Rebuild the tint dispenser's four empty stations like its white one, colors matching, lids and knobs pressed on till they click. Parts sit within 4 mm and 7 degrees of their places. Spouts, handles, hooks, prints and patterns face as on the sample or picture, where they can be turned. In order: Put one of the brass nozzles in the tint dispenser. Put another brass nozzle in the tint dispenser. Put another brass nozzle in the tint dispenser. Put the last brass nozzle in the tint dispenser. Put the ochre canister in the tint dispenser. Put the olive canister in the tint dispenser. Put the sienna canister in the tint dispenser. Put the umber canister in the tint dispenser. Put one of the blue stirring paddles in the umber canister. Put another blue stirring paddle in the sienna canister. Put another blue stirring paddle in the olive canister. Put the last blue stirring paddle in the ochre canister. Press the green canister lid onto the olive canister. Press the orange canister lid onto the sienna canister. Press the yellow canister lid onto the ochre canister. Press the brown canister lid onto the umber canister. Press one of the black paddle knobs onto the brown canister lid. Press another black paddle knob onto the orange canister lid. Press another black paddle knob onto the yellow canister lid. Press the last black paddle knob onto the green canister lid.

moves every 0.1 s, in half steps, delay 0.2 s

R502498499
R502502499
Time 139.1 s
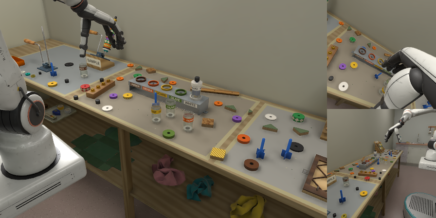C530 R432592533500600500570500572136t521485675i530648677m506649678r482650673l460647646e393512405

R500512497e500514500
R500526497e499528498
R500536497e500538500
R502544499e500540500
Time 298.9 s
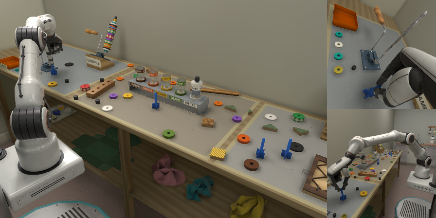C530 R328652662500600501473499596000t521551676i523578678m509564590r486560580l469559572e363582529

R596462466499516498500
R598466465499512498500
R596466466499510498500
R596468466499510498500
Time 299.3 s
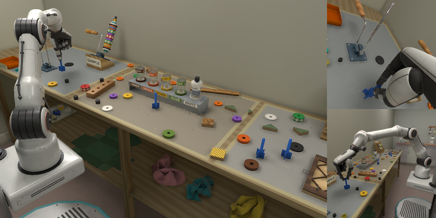C530 R346643655500600501486499599000t521551676i523578678m509564590r486560580l469559572e370571520

R598470465499510498500
R598470465499512498500
R598470465499512498500
R598470465497514500500
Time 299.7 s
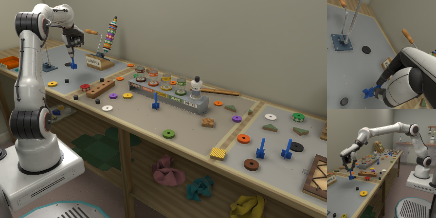C530 R367637648500600502494498600000t521551676i523578678m509564590r486560580l469559572e377564511

R599470464497514500500
R598470465499514498500
R596470466499516498500
R598472465499516498500
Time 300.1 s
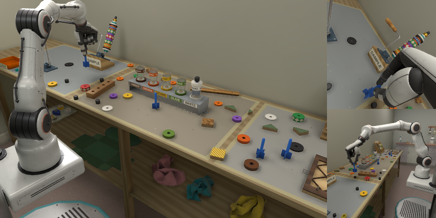C530 R389631641499600501505499600000t521551676i523578678m509564590r486560580l469559572e382560504

R599472464499516498500
R599472464499516498500
R596470466499514498500
R599470466499512498500
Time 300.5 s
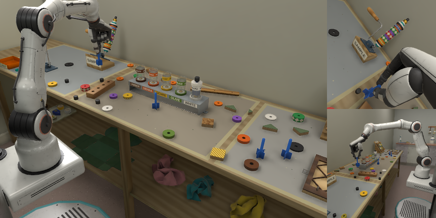C530 R410625633499600501517499599000t521551676i523578678m509564590r486560580l469559572e386558498

R599472466499510498500
R598474465499510498500
R598476465499512498500
R599476464500514497500
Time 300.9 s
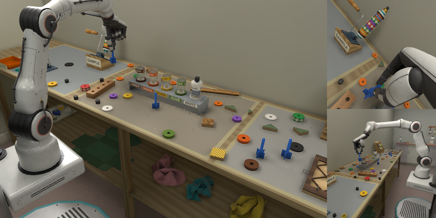C530 R429620627499600501525499597000t521551676i523578678m509564590r486560580l469559572e391558496

R599480464500514497500
R599486464499516498500
R592498467500520500500
R567512474499518498500
